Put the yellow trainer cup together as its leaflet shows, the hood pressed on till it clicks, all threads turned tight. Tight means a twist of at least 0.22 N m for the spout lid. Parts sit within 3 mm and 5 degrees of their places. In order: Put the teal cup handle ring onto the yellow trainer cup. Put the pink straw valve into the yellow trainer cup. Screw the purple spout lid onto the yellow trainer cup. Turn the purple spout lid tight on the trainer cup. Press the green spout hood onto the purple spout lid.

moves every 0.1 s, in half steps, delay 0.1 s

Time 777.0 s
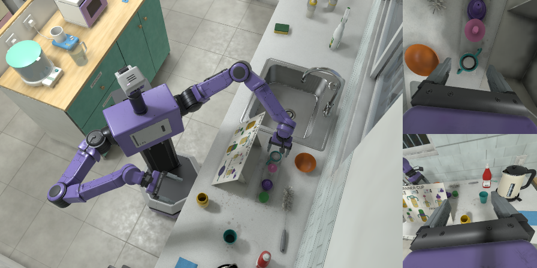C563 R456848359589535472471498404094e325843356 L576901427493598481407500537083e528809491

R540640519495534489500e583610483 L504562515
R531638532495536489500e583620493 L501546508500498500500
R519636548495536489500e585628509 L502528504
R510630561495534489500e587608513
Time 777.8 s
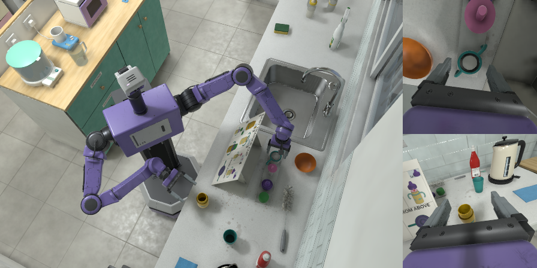C563 R463889371578526443441499419094e351869353 L577912429493598482407500536083e530813489

R498618568496524495500e616546527
R497622566496524495500e610564542
R498612558496520495500e596556544
R502594538e576532535 L497500500
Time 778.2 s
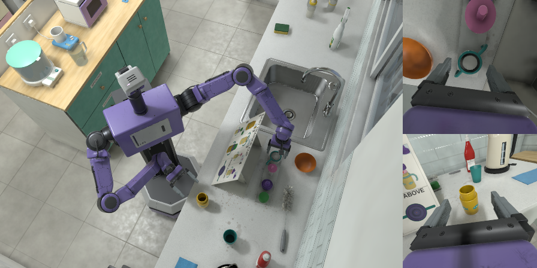C563 R463907380571522433431499427094e369872355 L577912429493598482407500536083e530813489

R505568521500506497500e554512521
R504542508e530500509
hold
hold
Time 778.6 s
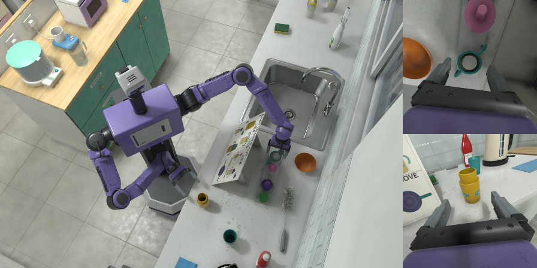C563 R464917384568520430428500430094e379876360 L577912429493598482407500536083e530813489

hold
hold
hold
hold
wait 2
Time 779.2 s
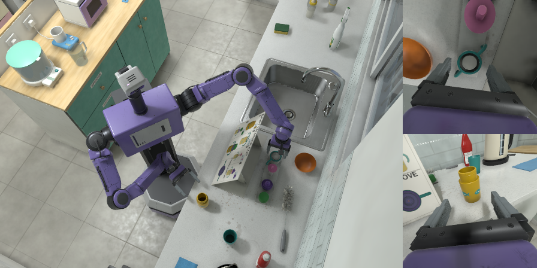C563 R464918384568521430428500430094e380876360 L577912429493598482407500536083e530813489

hold
L498498499
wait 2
R509506487500500500496e514482498 L500514497502502501493
R523512472500500500490e531462495 L500528497
R540518455e551438495 L500538497
R553520440500500500484e564422499 L501540498
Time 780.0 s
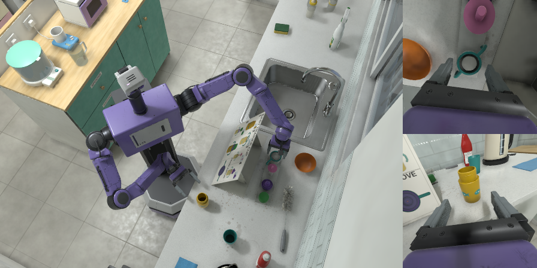C563 R464919383568521430429500430094e381874359 L576913429493598482407500536076e531814488

R558520436e567420506 L501528498
R557516438e563424511
R547510448e552438513
R536504460e538456512
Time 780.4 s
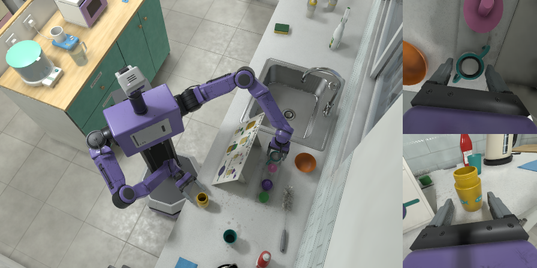C563 R473922374568520430429500430078e391863360 L577919429492598483407499537076e533816487

R521502474e523474509
Re511486505 L500500500
hold
R500500500500500500472 L500500500501500498477
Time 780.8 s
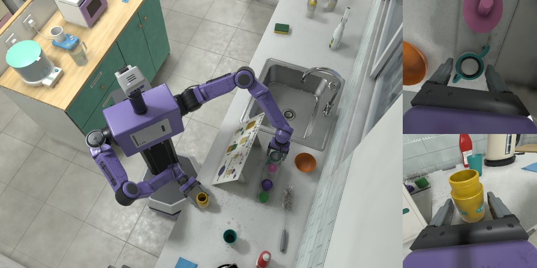C563 R478923369568521430428500430078e395857361 L577919429492598483407499537076e533816487

hold
hold
hold
hold
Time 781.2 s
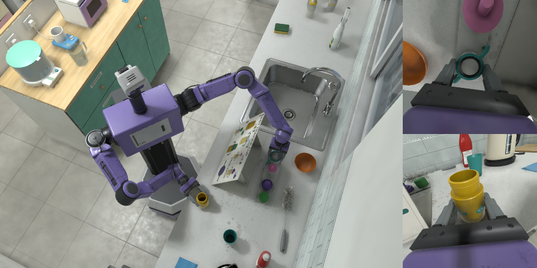C563 R478923369568521430428500430060e395857361 L577919429493598483407500537062e533816487

hold
L500480500
L500456500
L498422496500498500500
L494394491
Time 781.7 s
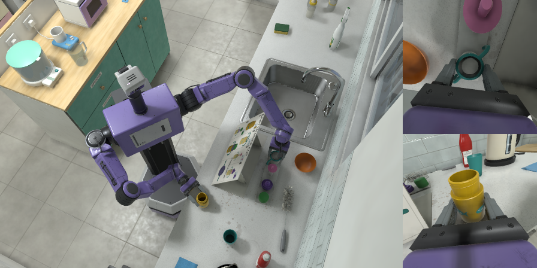C563 R478923369568521430428500430060e395857361 L577915428493598483407500537062e531813488

L487378473500496500500
L478376452500494500500e463440486
L466392421e470448463
L456416397502494501500e476458444
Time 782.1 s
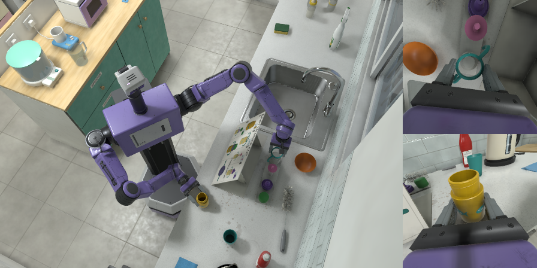C563 R478923369568521430428500430060e395857361 L576900426494598483406500535062e527807488

L448444377500494503500e485472428
L444464366499494502500e491482417
L442478362499494502500e491490410
L440484361e487496405
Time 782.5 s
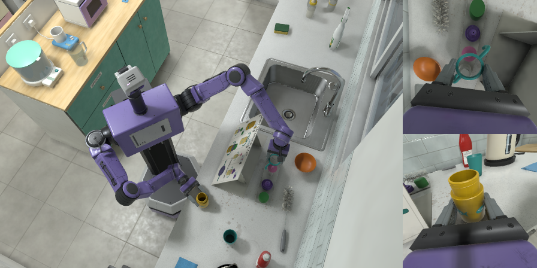C563 R478923369568521430428500430060e395857361 L569889409494598483405500532062e524801478

L440486361498494499500
L438486360
L438486360498494499500
L437486361
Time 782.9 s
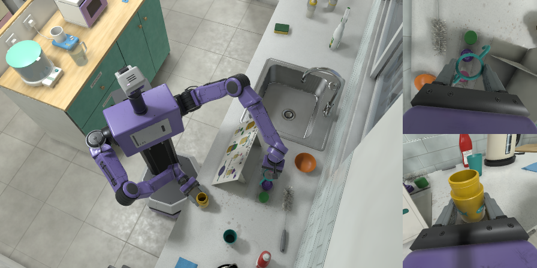C563 R478923369568521430428500430060e395857361 L560887388495598483404500529062e522800463

L432488365497494500500e466514397
L424488369497494500500
L409492380497494500500
L394496394498494499500
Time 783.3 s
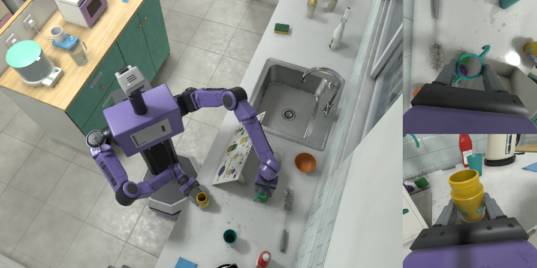C563 R478923369568521430428500430060e395857361 L550885367495598483404499526062e517802447

L379500418500494500500
L368504444500494500500e459486468
L358510475500492500500
L354514501
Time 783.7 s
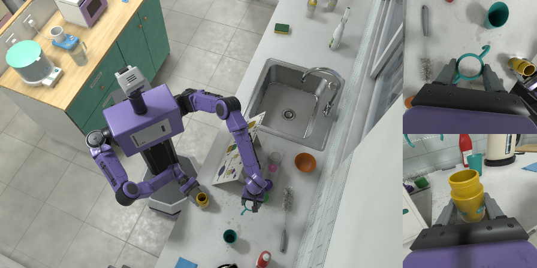C563 R478923369568521430428500430060e395857361 L530885352496598483403500523062e509802437

L355518527500494500500
L358520543499494502500
L362522556e467454528
L364524560500494503500e466458527
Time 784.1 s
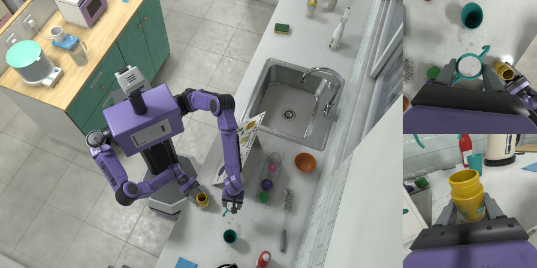C563 R478923369568521430428500430060e395857361 L508887355497598482402500519062e503794440

L366530564502496501500
L370538561502496501500
L383556556502496501500
L402572548500494500500e466498475
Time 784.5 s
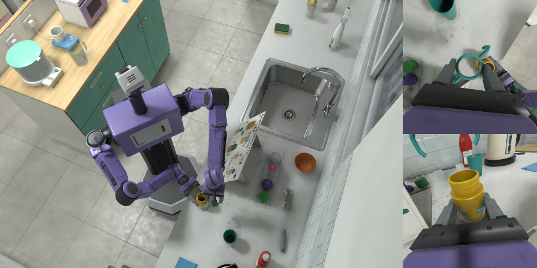C563 R478923369568521430428500430060e395857361 L490891363497598482401500517062e498790442

L432576533e477510466
L462570519500496500500e486516465
L483548510
hold
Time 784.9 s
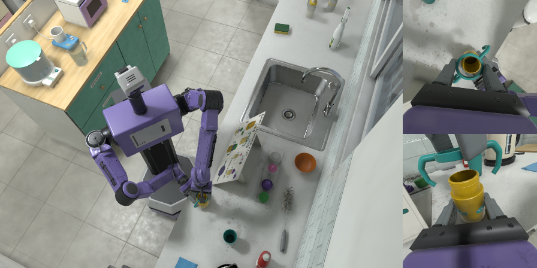C563 R478923369568521430428500430060e395857361 L477902369498598482401500514062e493790438

hold
hold
hold
hold
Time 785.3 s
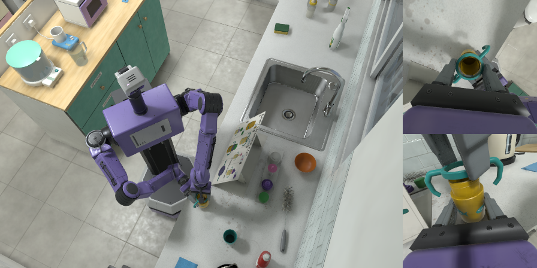C563 R478923369568521430428500430060e395857361 L477905369497598482401500514062e493791436

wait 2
L500502500
L499506502499500502500
L498510503499498502500
L498514503
L499514502497498500500
L500516500
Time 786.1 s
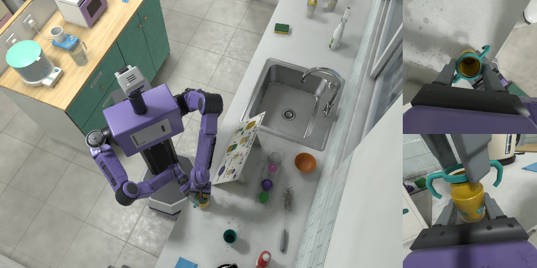C563 R478923369568521430428500430060e395857361 L477906370497598482401499513062e493791435

L500516500
L500516500
L500516500
L500516500
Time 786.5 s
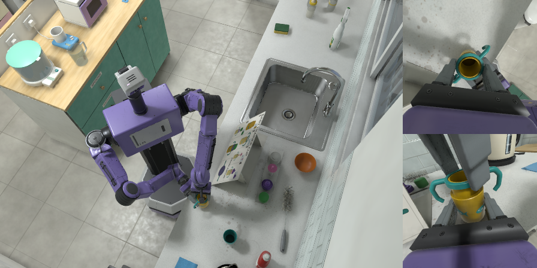C563 R478923369568521430428500430060e395857361 L476909370497598481401499513062e492792434

L500516500
L500514500
L500514500
L499512502
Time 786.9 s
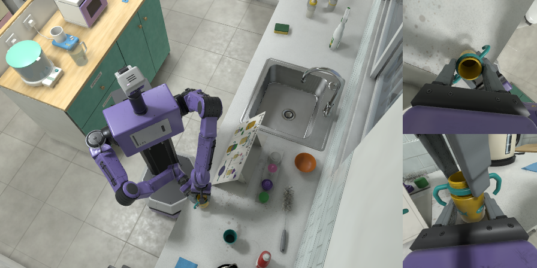C563 R478923369568521430428500430060e395857361 L476911370497598481401499513062e492793433

L499512502
hold
hold
L500502500
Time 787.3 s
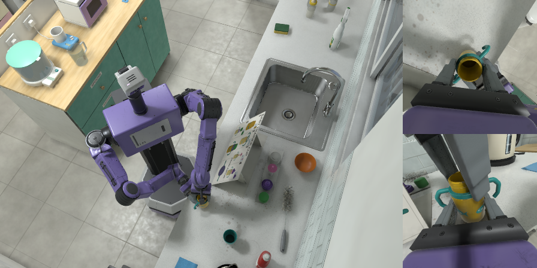C563 R478923369568521430428500430060e395857361 L476913370497598481401500513062e492794431

hold
hold
L500502500500500500512
hold
hold
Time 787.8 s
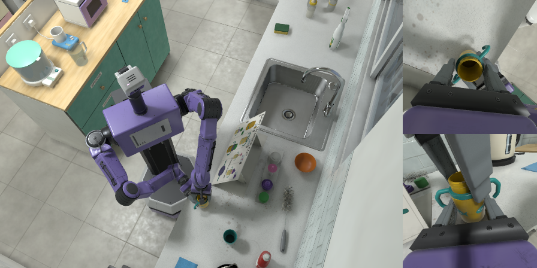C563 R478923369568521430428500430060e395857361 L476913370497598481401499513074e492794431

hold
L500494500
L500476500
L505452496500500500497
L522426486500498500500e520476544
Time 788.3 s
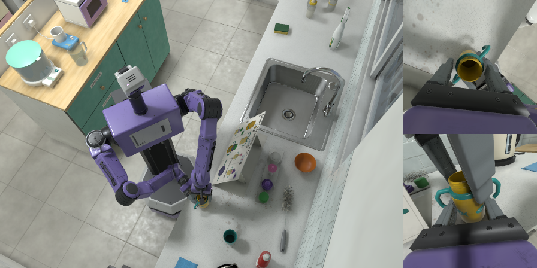C563 R478923369568521430428500430060e395857361 L476913370497598481401499513074e492794432

L547414472e531480547
L577420454497496500500
L602436440497496500500
L619454430497496500500
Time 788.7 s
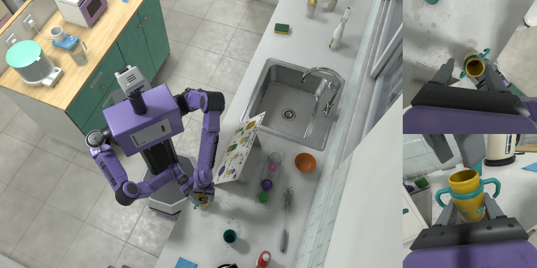C563 R478922369568521430428500430060e395857361 L482901366497598480401500512071e496791438

L628466425497496500497
L631470424497494500500e544546483
L631472427
L635474435497494498500
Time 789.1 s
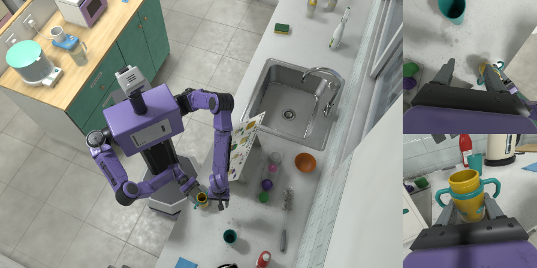C563 R478923369568521430428500430060e395857361 L500895355497598479401499510068e505797438

L639474447497494498495
L645478469496494499500
L647482495496494499500
L642488528496494499500e547524531
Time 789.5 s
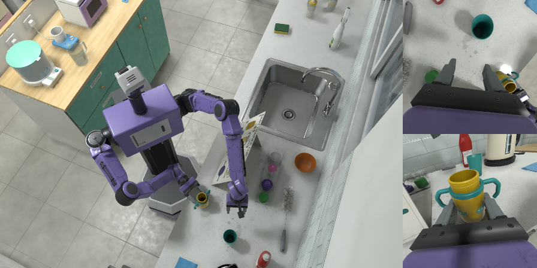C563 R478923369568521430428500430060e395857361 L524890346498597478400499507063e512806436

L632494560494492498496e548508554
L615500590e548494577
L600504611496494499500e548486594
L584508627496494499500e545484606
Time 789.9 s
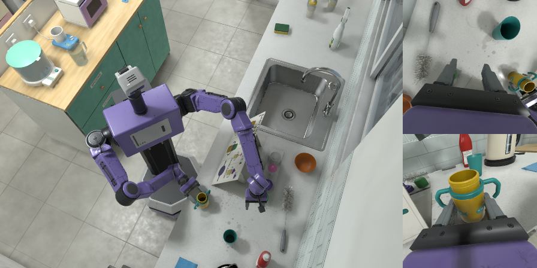C563 R478923369568521430428500430060e395857361 L544889355499597475400500503059e520807446

L574510634497494500497
L563514639
L560514639500496500500
L557516640500496500500
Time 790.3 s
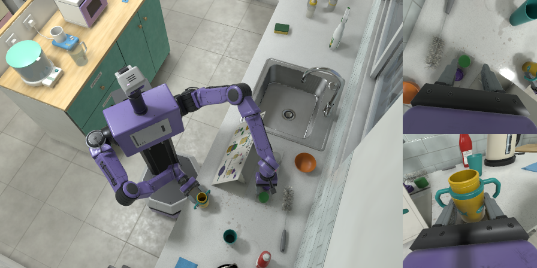C563 R478923369568521430428500430060e395857361 L555890373500596473400500500056e525805459

L557518640498496499500e514504614
L554522635497496500500e509508607
L549526624499496502496e504512594
L539530597500496500500
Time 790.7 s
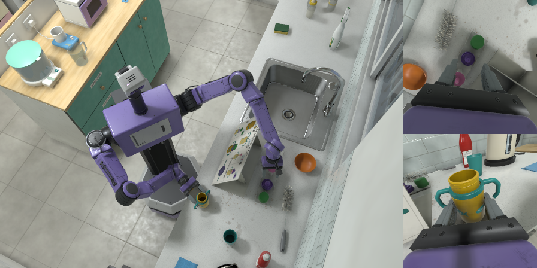C563 R478923369568521430428500430060e395857361 L564893394501596471400500498056e527806477

L528530567500496500500
L515522538
hold
hold
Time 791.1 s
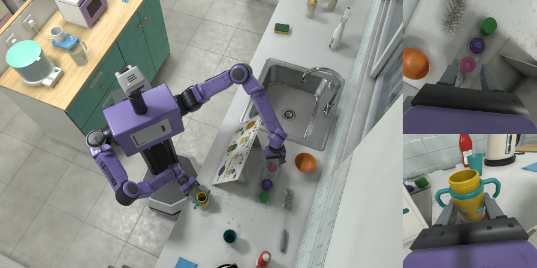C563 R478923369568521430428500430060e395857361 L569898407501596470400500496052e528808487

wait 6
L500500500
hold
hold
L500514500500500500479
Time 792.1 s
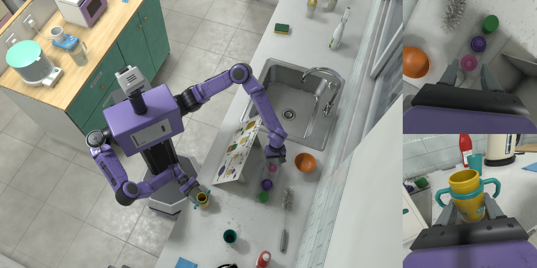C563 R478923369568521430428500430060e395857361 L569898408501596471400500496052e528808487

L500530500500500500478
L500540500
L500542500
L500530500
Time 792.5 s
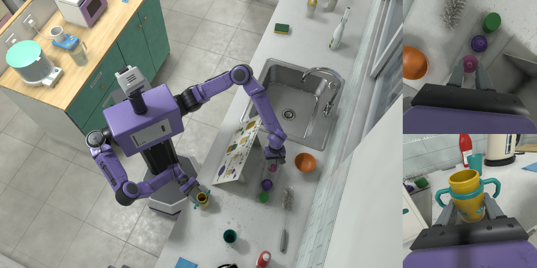C563 R478923369568521430428500430060e395857361 L569902408501596471400500496030e529810487

hold
hold
L500500500500500500470
hold
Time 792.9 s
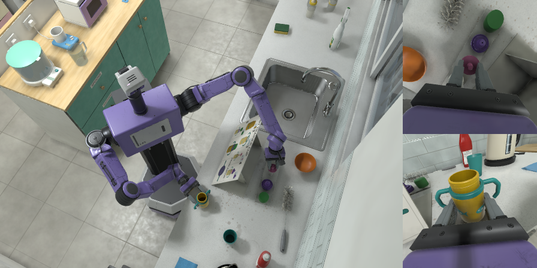C563 R478923369568521430428500430060e395857361 L569905408501596471400500496028e530811486

hold
L500500500
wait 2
L500480500
L500456500
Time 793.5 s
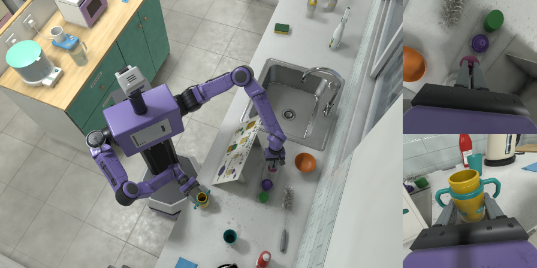C563 R478923369568521430428500430060e395857361 L569905408501596471400500496012e530811486

L500418500
L497390498e468452514
L485374479
L470376459500498500500
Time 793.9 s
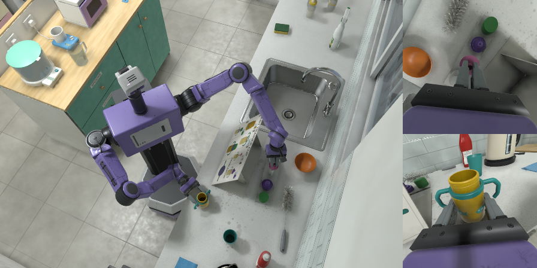C563 R478923369568521430428500430060e395857361 L569891407501596471400500496012e526805488

L450398429
L434424403
L421448387
L415464378500498500500e478470410
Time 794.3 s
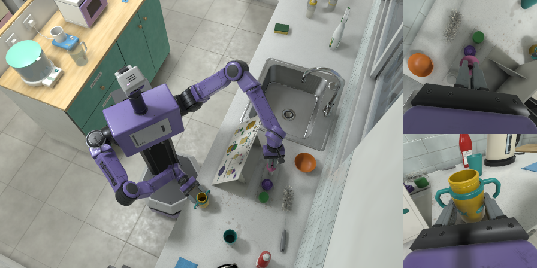C563 R478923369568521430428500430060e395857361 L562878397501596471400500495012e523800484

L409472376e473472407
L404476380e469474406
L394480387e464476413
L384484397499498502500
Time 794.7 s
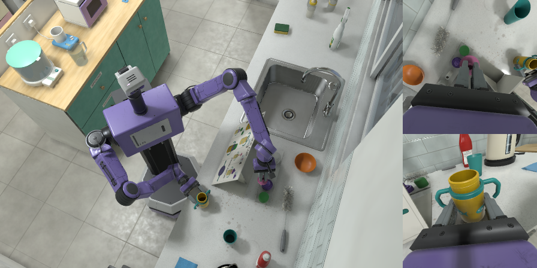C563 R478923369568521430428500430060e395857361 L549873379502596472400500494012e519795470

L371490415
L361496432
L352504455e445468463
L348510475500498500500
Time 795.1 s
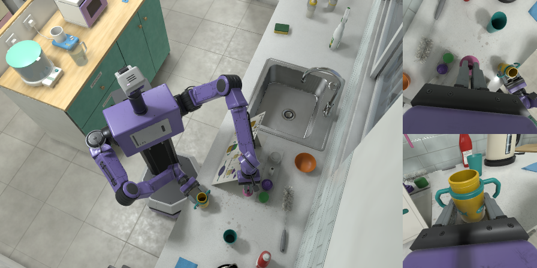C563 R478923369568521430428500430060e395857361 L527872364502596472400500493012e511791458

L347514496
L349520512500498500500
L350522523499498502500e453472501
L351526529499498502500e453474501
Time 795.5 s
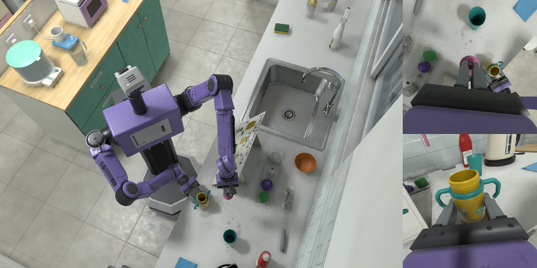C563 R478923369568521430428500430060e395857361 L506874364502596471400500492012e503786456

L356528529e452478495
L363534530e459484488
L389536524e468492482
L421536517502498501500e477498481
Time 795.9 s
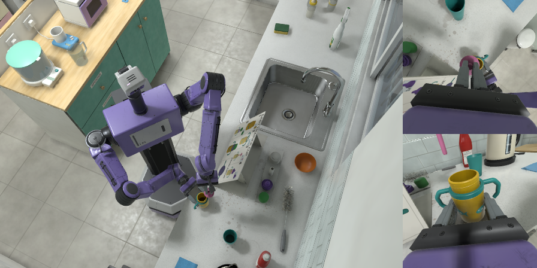C563 R478923369568521430428500430060e395857361 L484878368503596471400500491012e496782455

L456528510e484500484
hold
hold
hold
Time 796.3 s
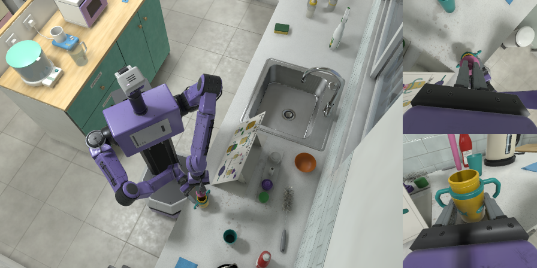C563 R478923369568521430428500430060e395857361 L477882370502596471400500490012e492782452

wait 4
L500514500498500499500
L500528500497500500500
L499550502
L497564500496500502500
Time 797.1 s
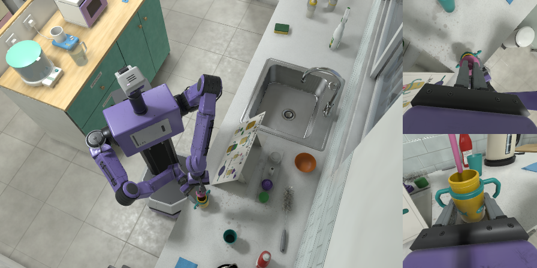C563 R478923369568521430428500430060e395857361 L477884370503596471400500490012e492782452

L497572500
L499574502496500499500
L499568502496500499500
L499558502
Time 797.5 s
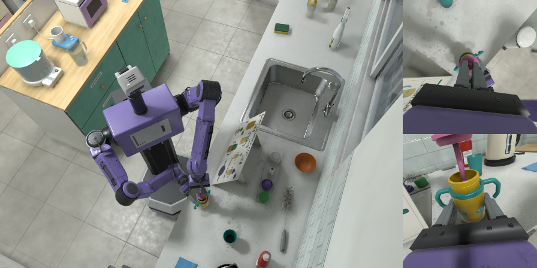C563 R478923369568521430428500430060e395857361 L477894370502595470400499490012e491784446

L499544502
L500532500
L500524500
L500516500
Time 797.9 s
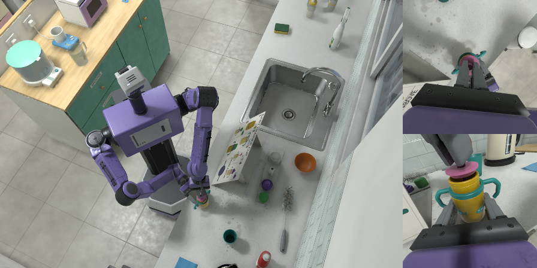C563 R478923369568521430428500430060e395857361 L476903370502595468400499490012e487786440

L500510500
hold
hold
hold
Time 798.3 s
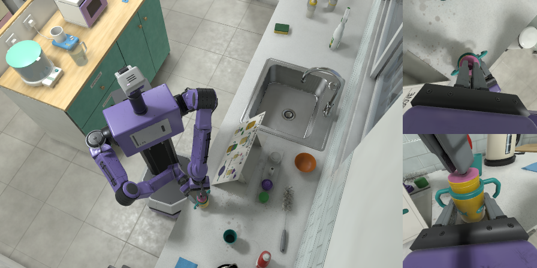C563 R478923369568521430428500430060e395857361 L476904370502595468400499490012e487787439

L500502500500500500540
L500502500500500500540
L500502500500500500540
L500500500500500500524
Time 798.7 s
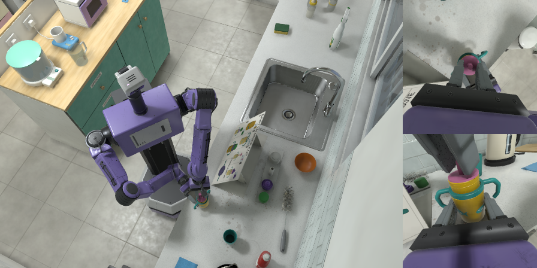C563 R478923369568521430428500430060e395857361 L476904370502595468400499490054e486787439

hold
hold
L500492500
L500478500502496501500e505492513
L508468496502488504500e509490519
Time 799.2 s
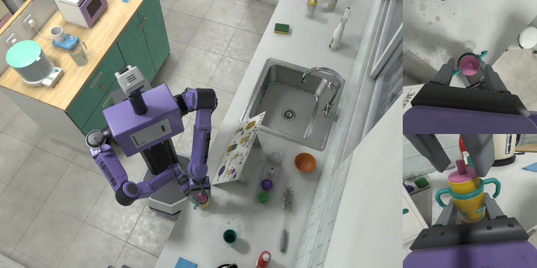C563 R478923369568521430428500430060e395857361 L477904370502595468400499490069e487787439

L521466488504474505500e511494515
L547474472503462507500e519506504
L577486454504454508500e533520489
L600496439504452508503
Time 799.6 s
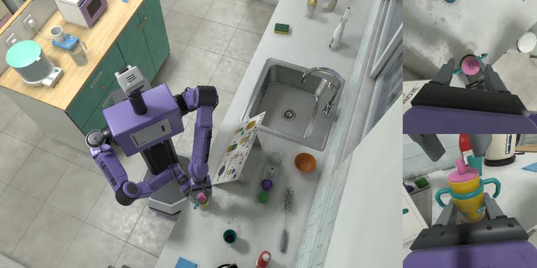C563 R478923369568521430428500430060e395857361 L479900369504595469402497480069e488786441

L613504431504452508500
L620508429504452508500
L619510430504450508500
L617512434504450508500
